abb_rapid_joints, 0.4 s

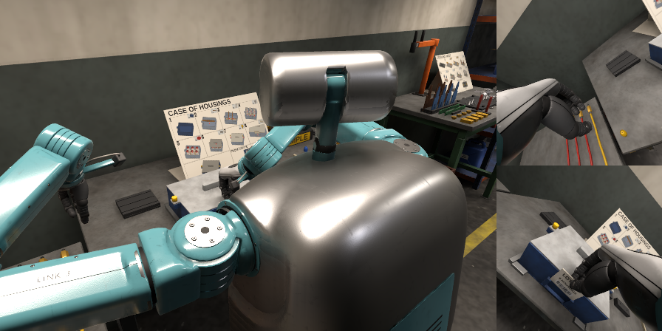R joints 110 14 -98 129 53 -96 111, 419 -2 962, 12 0 -99, 99 8 12, 0, tips 16 40 124, 21 53 125, 4 52 125. L joints 112 85 -80 130 75 -86 55, 441 369 1052, 0 -1 -100, -98 -20 1, 26, tips 15 -26 124, 21 -67 125, 4 -67 125. Torso joints 248. Base. Camera -226 375 1463, 73 -50 -47, -57 -82 0
T_ROB_R: MoveAbsJ [109.9,14.2,-98.2,129.2,53.0,-96.1,110.9], vmax, fine, tool0;
T_ROB_R: g_MoveTo 0.0;
T_ROB_R: Set_thumb [15.9,40.2,123.6];
T_ROB_R: Set_index [21.2,53.0,124.9];
T_ROB_R: Set_middle [4.0,51.7,124.9];
T_ROB_L: MoveAbsJ [112.2,85.1,-79.7,129.6,74.8,-85.5,55.3], vmax, fine, tool0;
T_ROB_L: g_MoveTo 25.9;
T_ROB_L: Set_thumb [14.7,-26.0,124.0];
T_ROB_L: Set_index [20.8,-66.9,125.1];
T_ROB_L: Set_middle [3.6,-67.0,124.8];
Set_torso [247.7];
Set_base [0.0,0.0,0.0];

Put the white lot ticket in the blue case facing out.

T_ROB_R: MoveAbsJ [110.0,14.2,-97.9,129.2,53.3,-96.3,110.8], vmax, fine, tool0;
T_ROB_R: g_MoveTo 2.5;
T_ROB_R: Set_thumb [15.8,37.0,123.8];
T_ROB_R: Set_index [21.5,56.0,125.0];
T_ROB_R: Set_middle [4.0,54.8,125.1];
T_ROB_L: Set_thumb [14.7,-26.1,124.0];
T_ROB_L: Set_index [20.7,-66.6,125.1];
Set_base [0.1,0.0,0.0];
